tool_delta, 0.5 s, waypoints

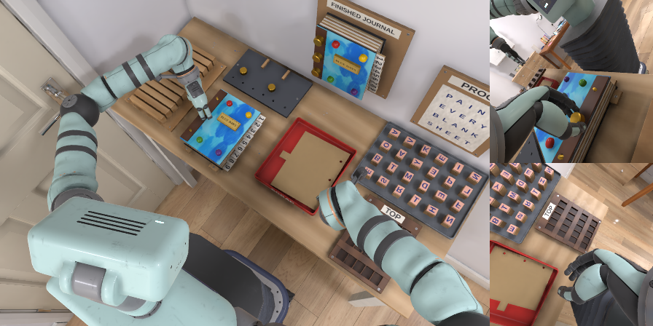R 74 867 228, -38 71 59, 39 71 -59, 20, tips 13 23 104, 20 56 105, 5 56 105. L -245 965 546, -1 100 1, -52 -1 86, 19, tips 16 -23 105, 21 -54 105, 5 -55 106. Base. Camera 1029, -12 92 36, 99 12 0

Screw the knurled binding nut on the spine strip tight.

R499499500500500500501t500499500i500500500m500501500 L501500500500501378507t499503500i500496500m500496500 B500500500
